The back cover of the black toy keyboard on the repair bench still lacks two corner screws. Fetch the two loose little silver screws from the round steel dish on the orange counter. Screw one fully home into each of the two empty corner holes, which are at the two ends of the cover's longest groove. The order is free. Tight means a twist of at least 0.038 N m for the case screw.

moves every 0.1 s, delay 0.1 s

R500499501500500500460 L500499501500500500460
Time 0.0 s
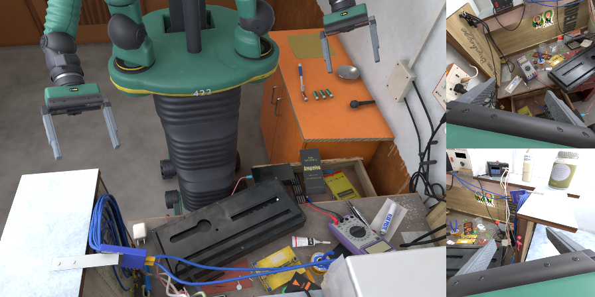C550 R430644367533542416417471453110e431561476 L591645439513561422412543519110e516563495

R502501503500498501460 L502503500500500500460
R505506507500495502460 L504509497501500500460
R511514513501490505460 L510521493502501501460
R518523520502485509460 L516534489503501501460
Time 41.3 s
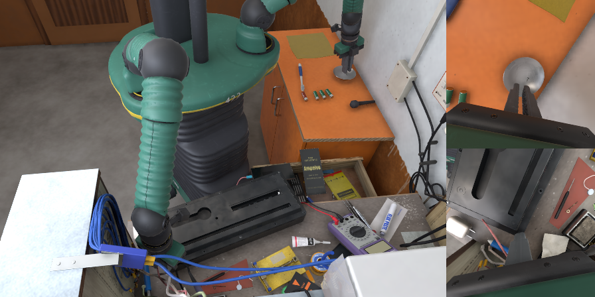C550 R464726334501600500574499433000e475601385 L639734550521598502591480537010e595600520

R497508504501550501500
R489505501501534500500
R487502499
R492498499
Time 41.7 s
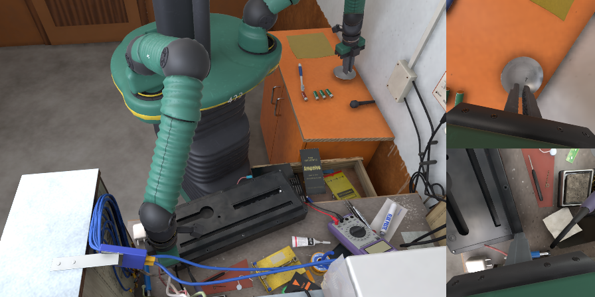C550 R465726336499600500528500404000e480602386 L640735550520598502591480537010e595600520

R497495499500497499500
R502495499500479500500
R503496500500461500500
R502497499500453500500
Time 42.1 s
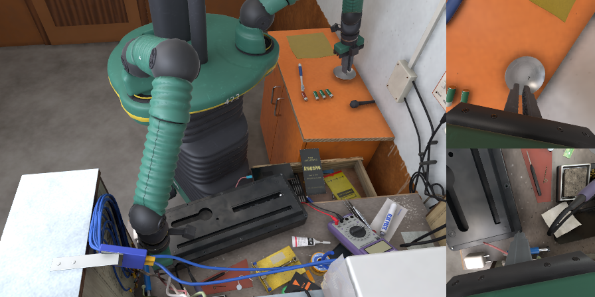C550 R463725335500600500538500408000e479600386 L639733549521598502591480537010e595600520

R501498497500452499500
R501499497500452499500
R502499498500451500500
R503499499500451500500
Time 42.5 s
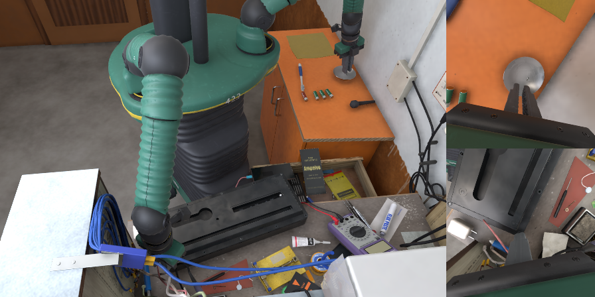C550 R465725334500600500589500454000e473598385 L639734550521598502591480537010e595601520

R503499501500452500500
R502499501500452500500e490497498
R502500501500456500500
R501502501500473499500
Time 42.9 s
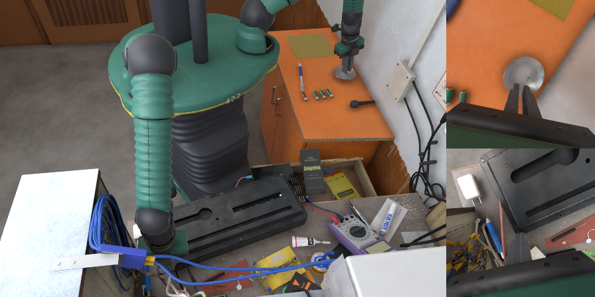C550 R466725334500600500595500531000e467597384 L639734550521598502591480537010e595600520

R500504501500490499500
R499505500
R499505500
R499507500
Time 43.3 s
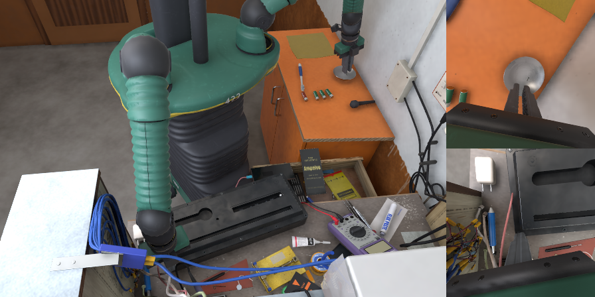C550 R467726334500600500589500546000e466597383 L639734550521598502591480537010e595600520

R499509500500503500500
R498509500500513500500
R497509499500525500500
R496510500501539500500
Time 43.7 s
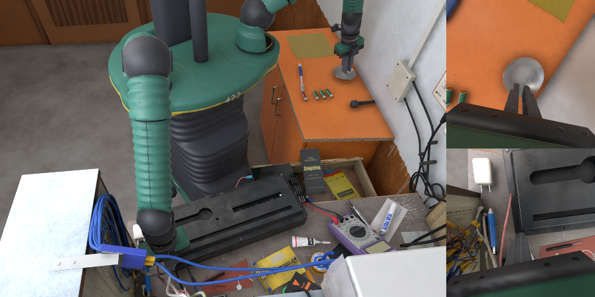C550 R467726334500600500592500540000e466598383 L639734550521598502591480537010e595600520

R495509500500550499500
R495509501500555499500
R495509502500555500500
R495509503501555500500
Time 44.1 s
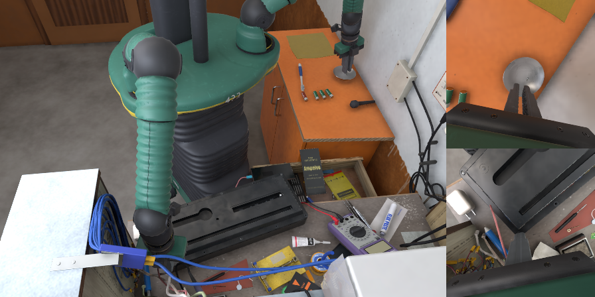C550 R465726334500600500597499477000e471599384 L639734550521598502591480537010e595600520

R496509504501556500500e520510503
R497509504500556500500
R497508504500551501500
R488505501501534500500
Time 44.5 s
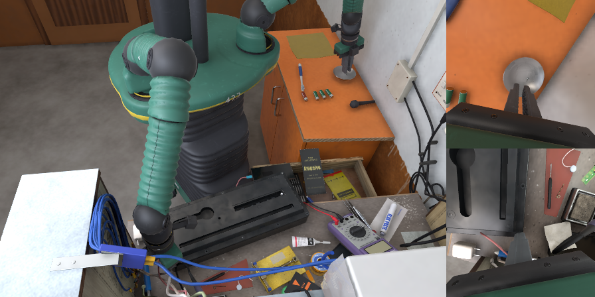C550 R466726335500600499554499416000e479601386 L639734550521598502591480537010e595600520

R487502499501515497500
R492498499
R497495499500497499500
R501495499500479500500
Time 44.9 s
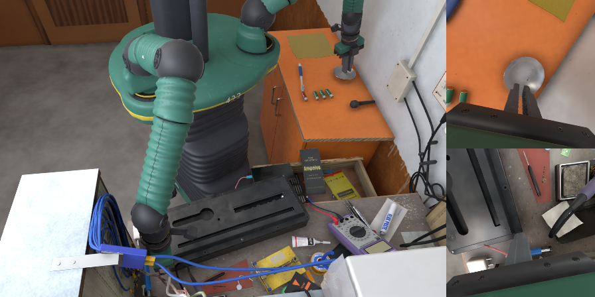C550 R463726335500600500527500404000e479601386 L639733549521598502591480537010e595600520

R503496499500462500500
R503497498499453500500
R501498497499451500500
R503499498500451500500
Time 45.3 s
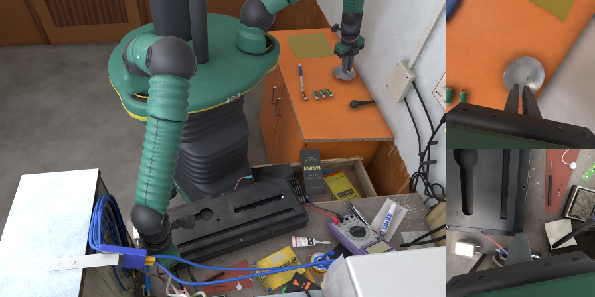C550 R464725334500600500567500426000e476599386 L639734550520598502591480537010e595601520

R502500498500452500500
R503499499500452500500
R503499499500451500500
R504499498500451500500
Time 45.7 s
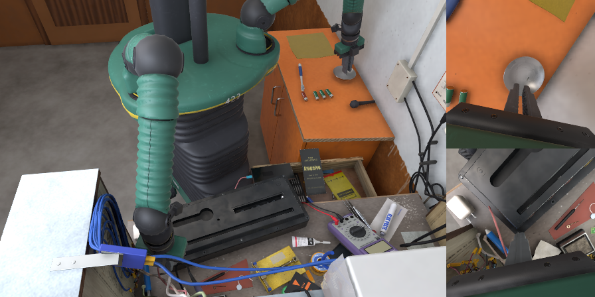C550 R466725334500600500599500488000e470597385 L639734550521598502591480537010e595600520

R504499497500456500500
R502499498500474500500
R500499499500491500500
hold
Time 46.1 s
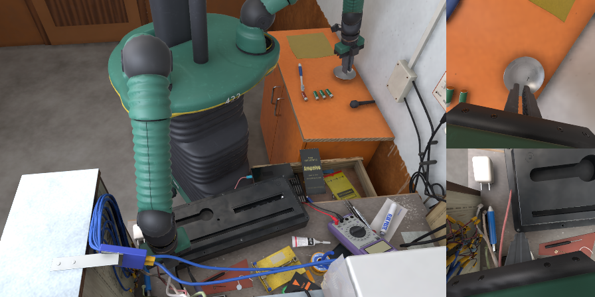C550 R467725333500600500589500545000e466597384 L639734550521598502591480537010e595600520

hold
hold
R498500503
R496502506
R496504505e503501500
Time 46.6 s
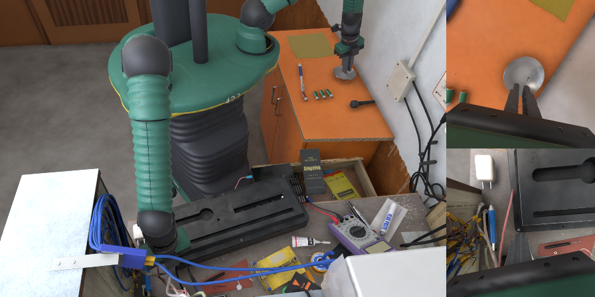C550 R467725333500600500589500546000e466597384 L639734550521598502591480537010e595600520

R498506503
R499507501
R499509501500502500500
R498510501501511500500
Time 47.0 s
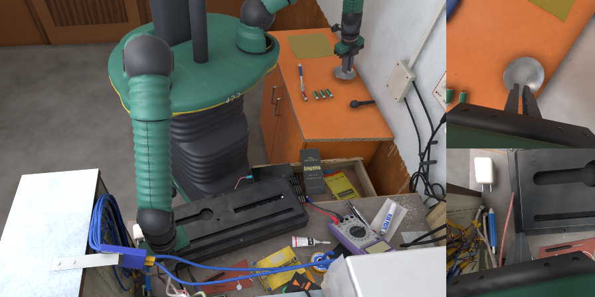C550 R467726334500600499589501545000e467597383 L639734550521598502591480537010e595600520

R497510500501522499500
R496510500501537499500
R495510501500549500500
R495510502500554500500
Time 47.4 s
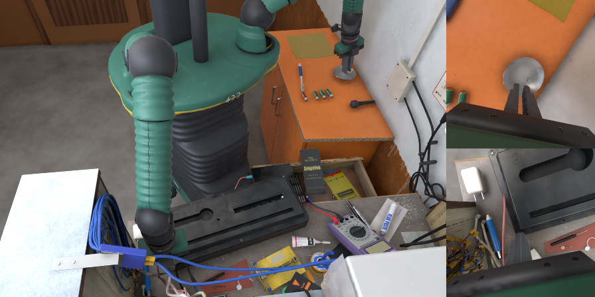C550 R466726334500600500599500517000e469598383 L639734550521598502591480537010e595600520

R495510502501555500500
R496510503501555499500
R496509504500555500500
R497509504500555500500
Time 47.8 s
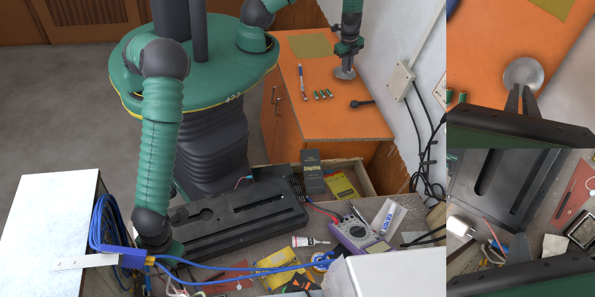C550 R464726334500600500582500442000e474600384 L639734550521598502591480537010e595600520

R498509504501552500500
R492506501501535500500
R494502501501514500500
R495499500
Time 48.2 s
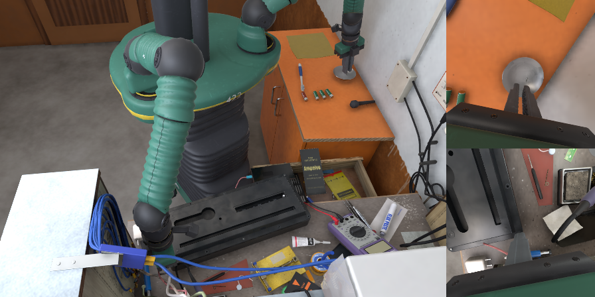C550 R464726336501600500527500404000e480601386 L640734550521598502591480537010e595600520

R497496500500497500500
R499495499500481500500
R500496498500463500500
R501497497500453500500e492497498
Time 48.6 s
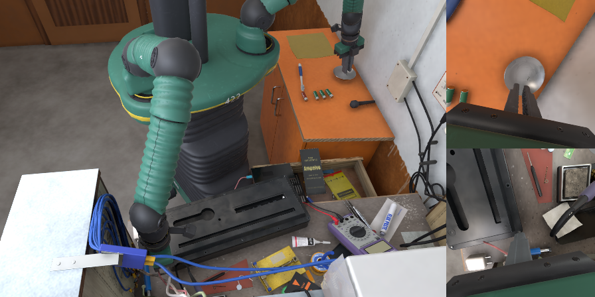C550 R463725335500600500537500407000e479600386 L639734549521598502591480537010e595600520

R502498498500451500500
R502499499500451500500
R502499499500451500500
R502499499500452500500
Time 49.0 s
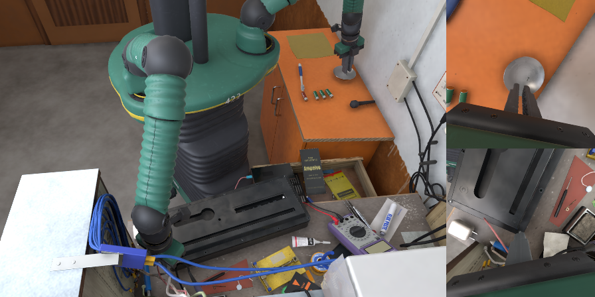C550 R465725335500600500588500453000e474598386 L639734550521598502591480537010e595600520

R503499500500452500500
R503499500500451500500
R502500501500455500500
R501502501500472499500
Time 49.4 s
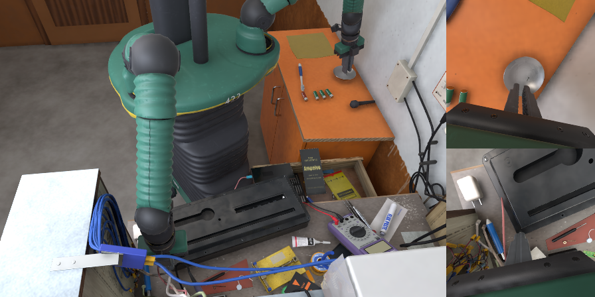C550 R466725334500600500595500530000e468597384 L639734550521598502591480537010e595600520

R500504501500489499500
R499505500
R499505500
R499507500
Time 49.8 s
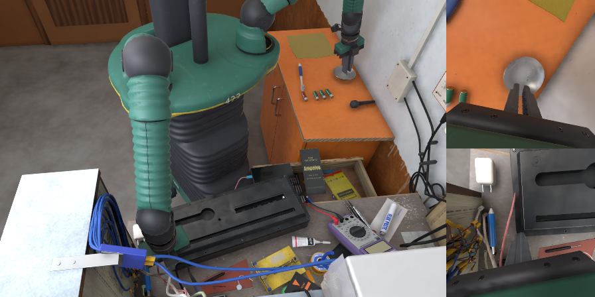C550 R467726334500600500589500546000e466597384 L639734550521598502591480537010e595600520

R498509500500503500500
R498510500500512500500
R497510499500523500500
R496510499501537500500
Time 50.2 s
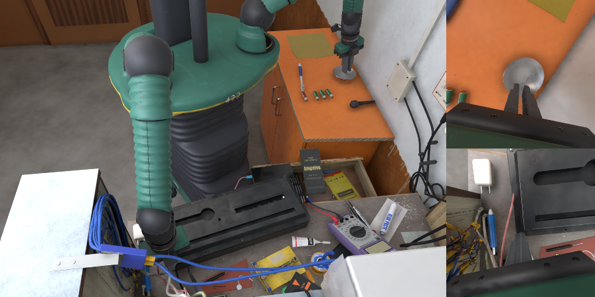C550 R467726334500600499592500540000e467598383 L639734550521598502591480537010e595600520

R495510499501549500500
R495510500500555500500
R495510500499556500500
R495509501500555500500
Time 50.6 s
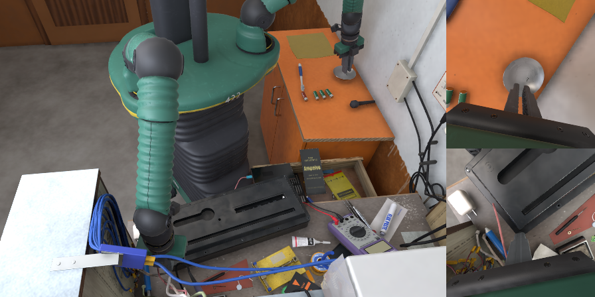C550 R465726334500600501598500478000e472599384 L639734550521598502591480537010e595600520

R495510501500555500500
R496509502500556501500
R496509501500553501500e522511504
R497506500500534501500e516508504
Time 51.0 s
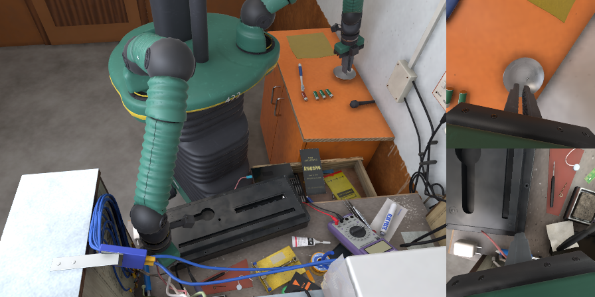C550 R464726336501600500554499416000e477601385 L639734550521598502591480537010e595600520

R498502499
R498498499
R497495499500498501500
R498495499500481501500
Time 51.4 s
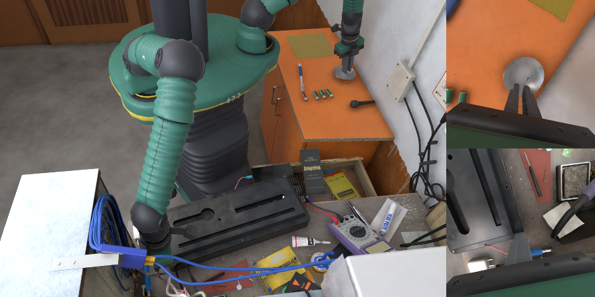C550 R464726336501600500527500404000e481602387 L639734550521598502591480537010e595600520

R501496498499463500500
R502498498499454500500
R502499498500452500500
R502499498500451500500
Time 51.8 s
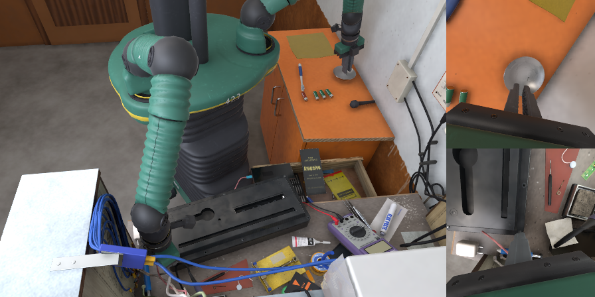C550 R464725335500600500566500425000e477599386 L639734550521598502591480537010e595600520

R502499498500451500500
R502499499500451500500
R503499499500452500500
R504499497500452500500
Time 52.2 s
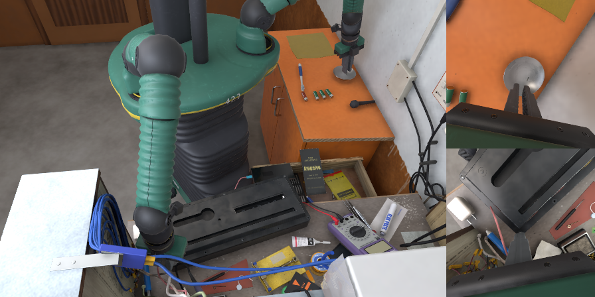C550 R465725334500600500599500486000e471598385 L639734550521598502591480537010e595601520

R505499497500455500500
R503499498500471500500
hold
hold
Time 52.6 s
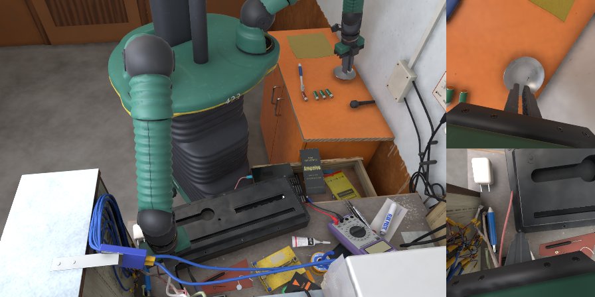C550 R467725333500600500589501546000e467597384 L639734550521598502591480537010e595601520

R499499501500500499500
hold
hold
hold
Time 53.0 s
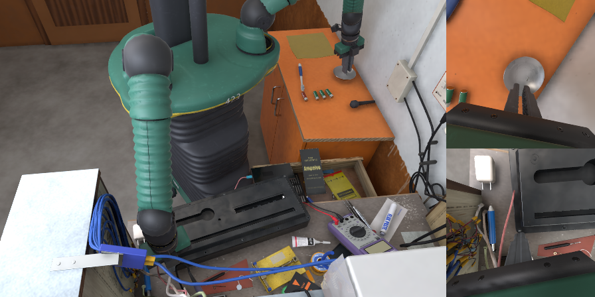C550 R467725333500600500589500546000e466597384 L639734550521598502591480537010e595601520

R499500503
R499502505
R499505504
R499506501
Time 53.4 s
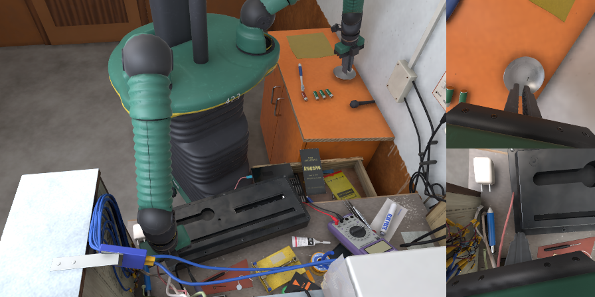C550 R467726334500600500589500546000e466597384 L639734550521598502591480537010e595601520

R499507500
R498509500501502500500
R498510500501511500500
R497510500500523500500
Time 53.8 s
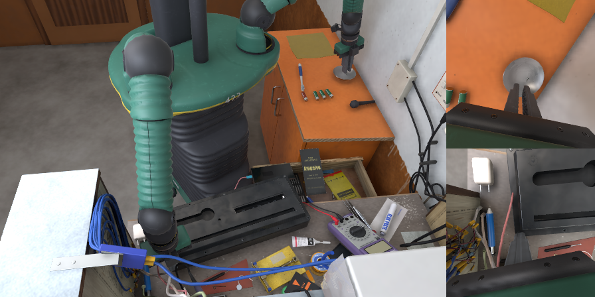C550 R467726334500600500592500540000e467598383 L639734550521598502591480537010e595600520

R495510500500537500500e515508500
R494510500501548500500
R494510501501554500500
R494510502500555500500
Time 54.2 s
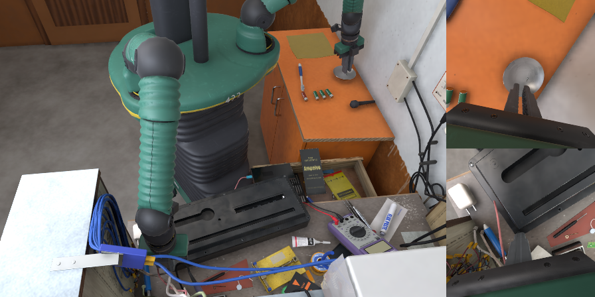C550 R466726334500600500599500488000e471599384 L639734550521598502591480537010e595600520

R494510503500555500500
R495510504500555500500
R496510504501555501500
R496509504501552501500
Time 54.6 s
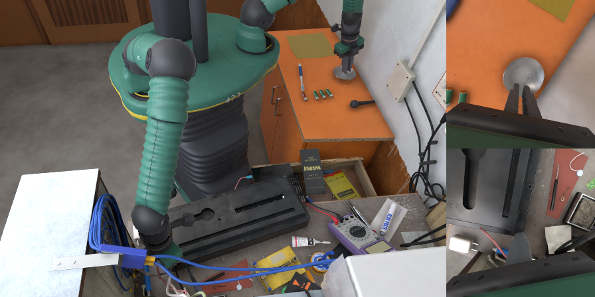C550 R466726335501600499555499416000e479601386 L639734550521598502591480537010e595600520

R490506502501535501500
R491503501501515498500
R494499500
R497496500500497500500
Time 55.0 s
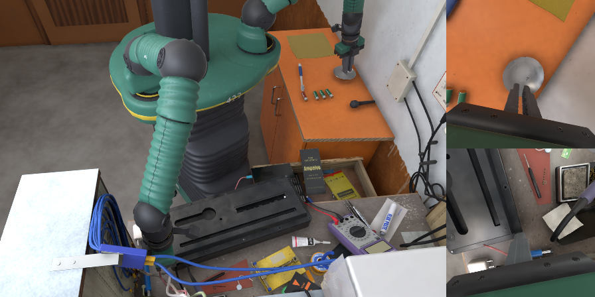C550 R464726336500600500526500403000e481602386 L639734550521598502591480537010e595600520

R500495499500480501500
R502496499500463500500
R502497498500454500500
R502498498500451500500e490496497
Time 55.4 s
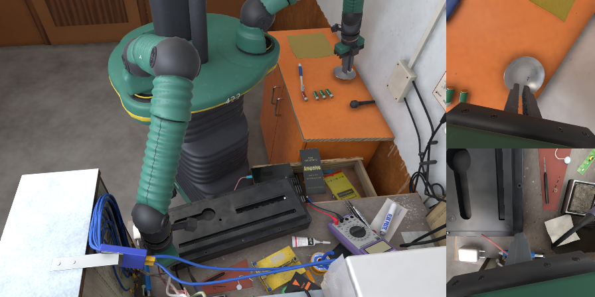C550 R465725335500600500565500424000e477599386 L639734550521598502591480537010e595600520

R502499498500451500500
R501500499500451500500
R502499499500451500500
R503498500500452500500
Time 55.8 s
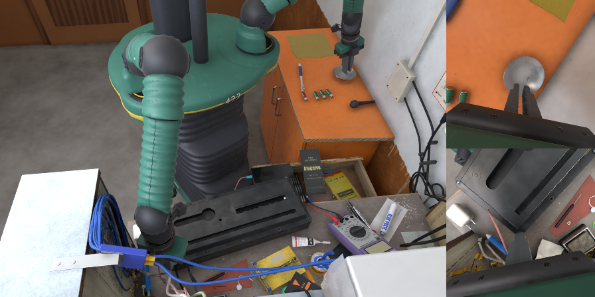C550 R466725334500600500599500486000e472598385 L639734550521598502591480537010e595600520

R503499500500452499500
R502500501500455499500
R501501501500471500500
R500503501500489500500
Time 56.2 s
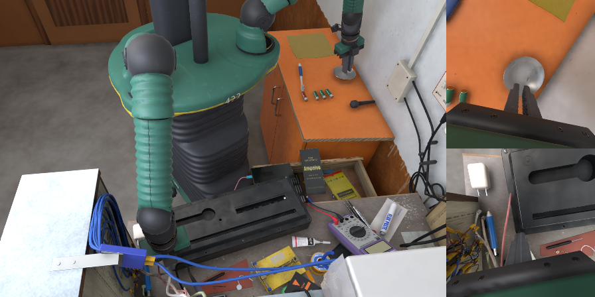C550 R467725334500600500591500542000e468597384 L639734550521598502591480537010e595600520

R500505500
R499506500
R499507500
R498509500500502500500
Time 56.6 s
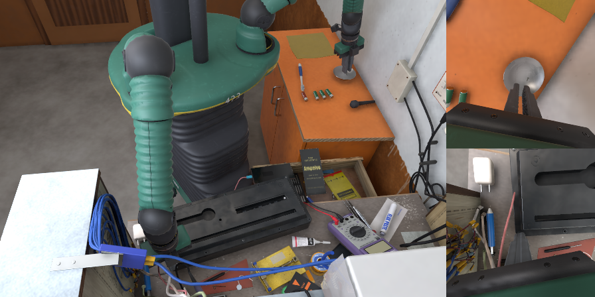C550 R467726334500600500589500546000e467598383 L639734550521598502591480537010e595600520

R498509500500511500500
R497510499500523500500
R496510500500538499500
R494509500500549499500
